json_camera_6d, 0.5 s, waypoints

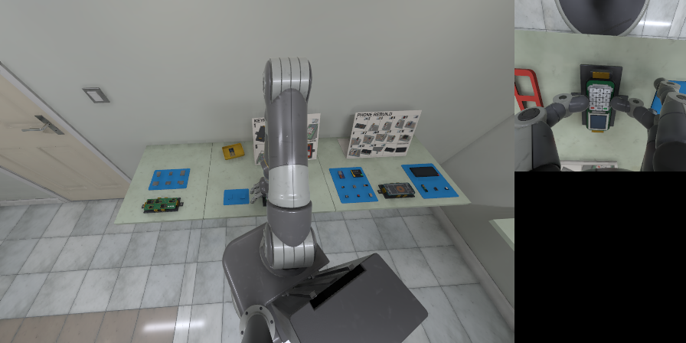R 67 135 975, 1 57 82, -100 6 -2, 33, tips 0 -30 157, 30 96 176, 0 27 160, -30 96 175. Base. Head -28 55. Camera 917, 0 -57 -82
{"arm": {"position": [0.067, 0.135, 0.975], "rotation": [0.063, 0.817, -0.573, -0.998, 0.060, -0.025], "gripper": 0.033, "thumb": [0.000, -0.030, 0.157], "index": [0.030, 0.096, 0.176], "middle": [0.000, 0.027, 0.160], "ring": [-0.030, 0.096, 0.175]}, "base": [0.000, 0.000, 0.000], "head": [-0.489, 0.959]}

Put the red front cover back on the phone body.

{"arm": {"position": [0.067, 0.121, 0.955], "rotation": [0.063, 0.817, -0.573, -0.998, 0.060, -0.025], "gripper": 0.033, "thumb": [0.000, -0.030, 0.158], "index": [0.030, 0.124, 0.157], "middle": [0.000, 0.027, 0.160], "ring": [-0.030, 0.125, 0.157]}, "base": [0.000, 0.000, 0.000], "head": [-0.489, 0.959]}
